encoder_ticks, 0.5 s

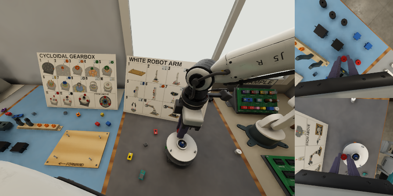R joints 131 3 -135 102 -47 50 147, 406 -29 93, 0 0 -100, -99 -15 0, 24. L joints 90 112 -99 71 93 -81 21, 157 748 36, 0 0 -100, -89 45 0, 24. Torso joints 319. Base. Head 18 44. Camera 149 26 492, 69 22 -69, 31 -95 0
3534,2077,510,3212,1518,2614,3724,24,3068,3327,918,2852,3110,1125,2286,24,319,0,0,2048,2252,2544

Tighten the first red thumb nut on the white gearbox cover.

3452,2148,612,3211,1382,2707,3176,39,3063,3351,1051,2933,3085,995,2336,1,320,0,0,2048,2251,2544
